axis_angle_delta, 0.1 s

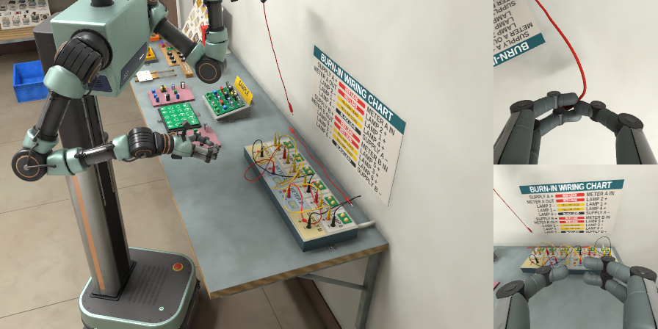R 417 -145 325, 77 54 -33, 58 -82 0, 18, tips 0 -18 130, 12 17 131, -12 17 130. L 510 365 658, 75 57 -32, -40 79 47, 0, tips 0 6 130, 12 -5 131, -12 1 129. Base. Camera 748 -1398 1197, -15 80 -59, 98 18 0

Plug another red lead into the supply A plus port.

right position: 0.2 -0.2 -0.1; rotation: 0.89 -0.10 -0.44 0.1; gripper: 1.8; index: 0.0 0.0 0.0; middle: 0.0 0.0 0.0
left position: 0.2 -0.2 0.0; rotation: 0.26 0.97 0.01 0.2; gripper: 0.0; thumb: 0.0 -0.7 -0.5; index: 0.0 0.9 -0.5; middle: 0.0 0.3 -0.2
base: -4.7 -2.6 -0.1
